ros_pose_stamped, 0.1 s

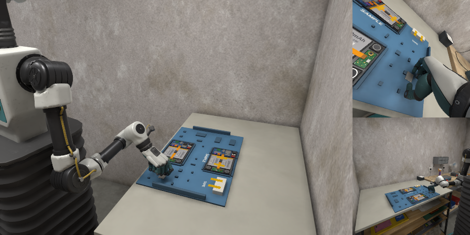R 288 -389 19, 0 0 -100, 10 -100 0, 20, tips 16 22 106, 17 71 108, 6 44 74, -10 40 66, -21 39 60. Base. Camera -434 -900 682, 79 47 -40, 51 -86 0
pose: {position: {x: 0.2883, y: -0.3895, z: 0.0193}, orientation: {x: 0.999, y: 0.049, z: 0.000, w: 0.001}}
gripper: {position: 0.0198}
thumb: {thumb_x: 0.0163, thumb_y: 0.0224, thumb_z: 0.1065}
index: {index_x: 0.0168, index_y: 0.0708, index_z: 0.1075}
middle: {middle_x: 0.0064, middle_y: 0.0435, middle_z: 0.0742}
ring: {ring_x: -0.0097, ring_y: 0.0403, ring_z: 0.0657}
little: {little_x: -0.0215, little_y: 0.0392, little_z: 0.0596}
base: {forward: 0.0000, left: 0.0000, turn_left: 0.000}

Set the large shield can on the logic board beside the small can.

pose: {position: {x: 0.2881, y: -0.3927, z: 0.0141}, orientation: {x: 0.999, y: 0.049, z: 0.000, w: 0.001}}
gripper: {position: 0.0202}
thumb: {thumb_x: 0.0162, thumb_y: 0.0222, thumb_z: 0.1065}
index: {index_x: 0.0168, index_y: 0.0709, index_z: 0.1075}
middle: {middle_x: 0.0065, middle_y: 0.0438, middle_z: 0.0737}
ring: {ring_x: -0.0097, ring_y: 0.0403, ring_z: 0.0658}
little: {little_x: -0.0213, little_y: 0.0392, little_z: 0.0597}
base: {forward: 0.0000, left: 0.0001, turn_left: 0.000}
